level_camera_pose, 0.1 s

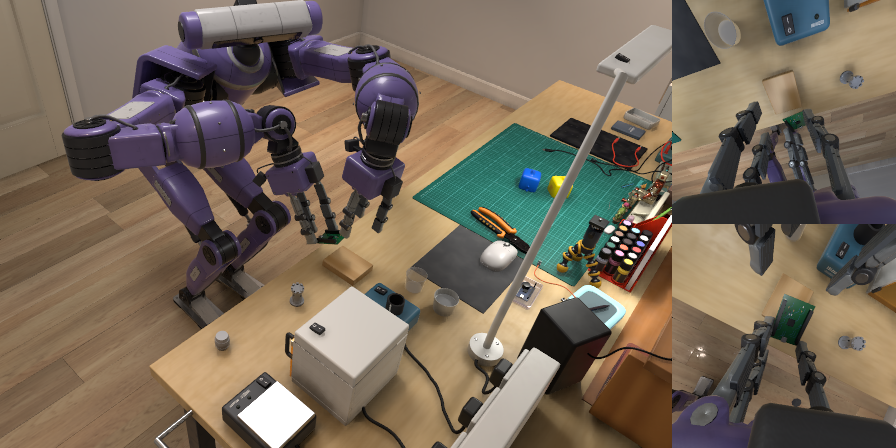R 23 781 914, 39 88 -25, -42 -7 -90, 40. L 109 721 875, -10 99 6, -71 -3 -70, 58. Camera 856, 6 64 77, 100 -9 0
R506695479539588475458493410040 L527680469490599506429497430058

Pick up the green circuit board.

R507695481539588475458493410033
